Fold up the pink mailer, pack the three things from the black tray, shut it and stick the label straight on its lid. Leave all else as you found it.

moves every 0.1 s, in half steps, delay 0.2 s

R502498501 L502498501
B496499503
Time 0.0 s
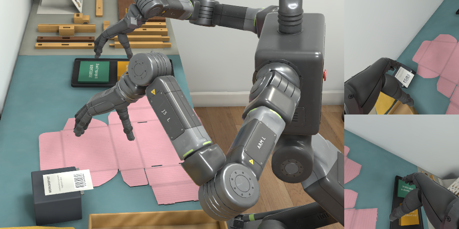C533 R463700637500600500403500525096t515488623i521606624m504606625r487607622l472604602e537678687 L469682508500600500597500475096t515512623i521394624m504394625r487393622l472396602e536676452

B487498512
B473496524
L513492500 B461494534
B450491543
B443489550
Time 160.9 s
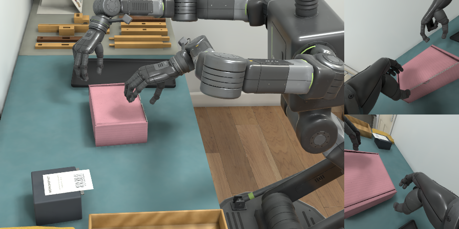C533 R446707624506598482447488416048t515516624i524580626m507578625r490540566l479539559e519676693 L487703578463592493591538519057t515489624i521417625m504416625r487419622l473418610e539645511

R510478495508466507500t500504500i500495500 L495488391494498523500t500496500i500505500m500505500r500504500l500503500e567516417
R513486492508468507500i500498500 L491496391495498521500t500496500i500505500m500505500r500505500e572520421
R514482490508468509500t500499500i500498500 L486496394495496521500t500496500i500505500m500505500r500504500l500503500e573520428
R518492489508468507500t500504500i500496500m500496500 L488500394495496520500t500496500i500505500m500505500r500504500l500503500e575526437
R520496490506468506500i500497500m500498500 L486502394495496520500t500496500m500505500l500503500e577530442
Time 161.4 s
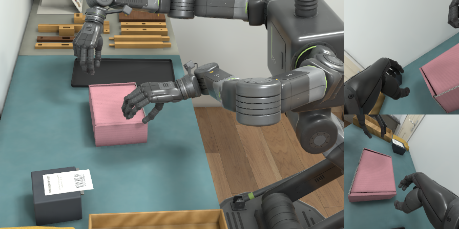C533 R448702623504600491475493404039t515520624i524574626m507573625r490540566l479539559e517671686 L484701549444582487580557518045t515483624i521424625m504423625r487424622l473422610e557649490

R521498488506468506500t500501500 L484500393495496520500t500496500i500504500m500505500r500504500l500504500e580536447
R523498489506468506500t500504500i500497500m500497500 L485500396495496520500t500496500
R527498490506468506500t500503499i500497499m500498499 L485500396495496521500t500496500i500503500m500501500r500503500l500504500
R529500491506468506500t500501500i500498500m500499500 L485502396495496521500t500499500i500501500m500501500l500500499
R523498493506472506500t500504500i500497500m500496500 L488500411496498518500t500499500i500501500l500502500
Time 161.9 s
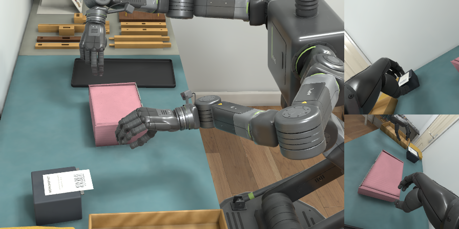C533 R454702620498600498508499400028t515525624i524568625m507569625r490540566l479539559e515670681 L479701518430569481567572517032t515477625i521431625m504429625r487430622l473428609e578658477

R513498498t500504500i500498500m500498500 L493498451t500493498i500504499m500503499
Rt499500500i500499500m500499500 Lt500499500i500501500m499500500l500502500
Rt500501500i500499500m500499500 Lt500495499i500502500m500501500
Rt500506498i500496499m500497499r500500499l500500499 Lt500502501i500499501
Rt500499500i500499500m500501500r501500500l501500500 Lt500498500i500501500
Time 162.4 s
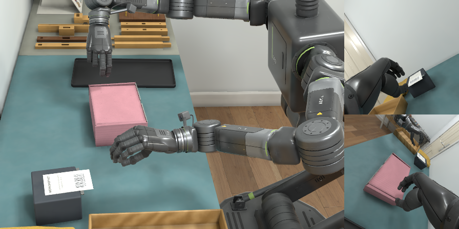C533 R456702619496600500517501401025t515527624i524566625m507567625r490540566l479539559e515670680 L478701508426565480562576517027t515473624i521433625m504431625r487431622l473429609e585661474

Rt500504499i500498499m500498499r500500499l500500499 Lt500502500i500499500
R503498503t500497501i500501501m500500501r500500501l500500501 L502496505t500501500
Rt500501500i500499500m500499500r499500500
Rt501507498i499496499m500497499r500500498l500500499
Rt500499500i500501500m500500501r500500501l501500500 L501496503
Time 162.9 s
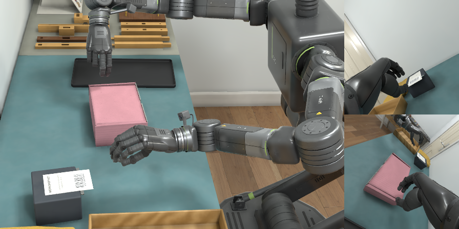C533 R456702619496600500517501401020t515530624i524564625m507565625r490540566l479539560e515670681 L478701509426565480562576517027t515474624i521432625m504431625r487431622l473429609e585661475

Rt500497501m500501501r500500501
Rl500500501 L499498502499500502500m500501500r500501500
L484516497497500508500t500497500i500502500
L465540492497500516500t500500501i500501500r500502500l500501500
L453556490495500520500t500496499i500503499e437526523
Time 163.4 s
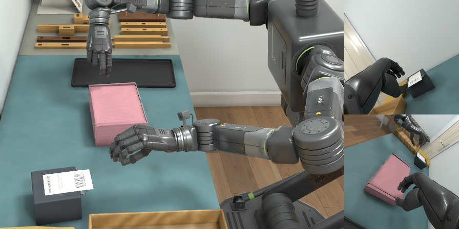C533 R456702619496600500517501401021t515528624i524565625m507565625r490540566l479539560e515670681 L476702508425563479560578516026t515474624i521432625m504432625r487431622l473429609e583661475

L451556489495500521500t500499500i500502500m500501500r500502500e433530528
L456540491494500517500t500497499i500501500m499500500l500502500
L463522491t500492498i500503499m500501499r500503500l500504500
L465506492499500504500t500498500i500502500m500503500
L467502493t500498500m500501500
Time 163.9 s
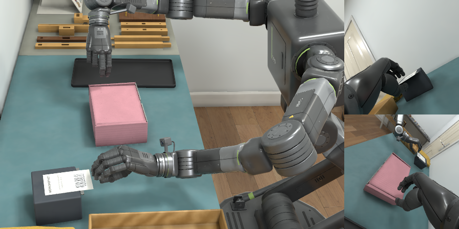C533 R456702619496600500517501401022t515528624i524565625m507565625r490540566l478539560e515670681 L464714505417550477549586513020t515469623i521436625m504433625r487434622l473432609e569668481

L479502495t501492498i500505499m500502500
L492498499t500502501i500500501m500502501
Lt500497500i500502500m500501500
Lt499505502i500499501r500502500l500501500
L502496501t499499501i500505500m500505500r500506500l500505500
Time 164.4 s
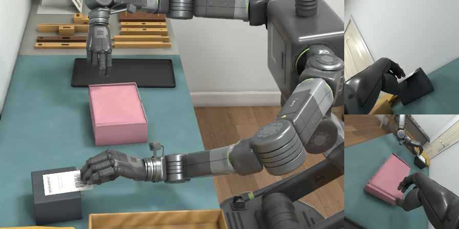C533 R456702619496600500517501401022t515528624i524565625m507565625r490540566l478539560e515670681 L458715504416550477548587513014t516466623i521438625m504436625r487436622l473434609e566669483

Lt499498501m500504501
Lt500496500i500506500m500504500r500506500l500505500
Lt500495500i500506500m500505500r500506500l500505500
Lt500495500i500506500m500505500r500506500l500505500
Lt500495500i500503500m500505500r500505499l500505500
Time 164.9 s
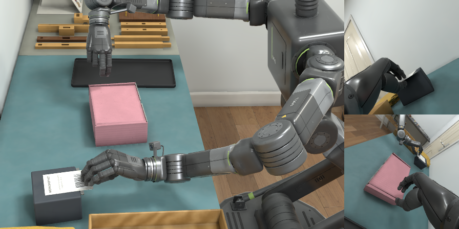C533 R456702619496600500517501401022t515528624i524565625m507565625r490540566l478539560e515670681 L458715504416550477548587513005t515463625i521445626m504441625r487444622l473441609e566669483

Lt500500499i500501499m500506500l500505500
Lt501494498i500505498m500501499r500504500l500506500
Lt502485494i499510496m500502498r500501499
Lt502476491i499514495m501504497r501502499l500503500
Lt503474489i499515494m501505497r501504498
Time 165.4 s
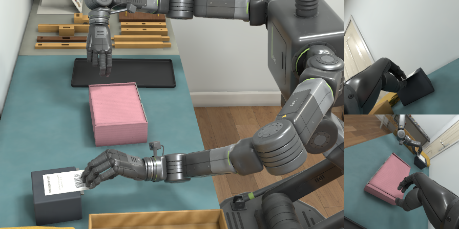C533 R456702619496600500517501401022t515528624i524565625m507565625r490540566l478539560e515670681 L458715504416549477548587513000t515461624i521447626m504446625r487449622l473449609e566669483

Lt503477490i498516493m500506497r501504498
L505488504
L509470505e511482493
L525446508501500498500m501505498e527468484
L542428512501500496500
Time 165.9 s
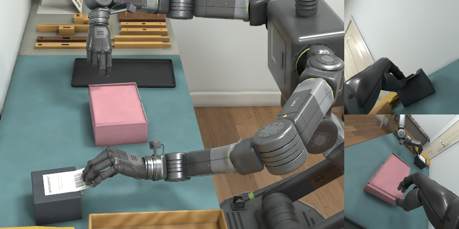C533 R456702619496600500517501401022t515528624i524565625m507565625r490540566l478539560e515670681 L459711504416550477548587513000t514457623i516447625m503447624r488450621l473450609e567668482

L547424518
L546426526501500496500
L543438548499500496500t503479491i503517493r500499501
L540450573497502497500e494480504
L536466591496502499500e470482513
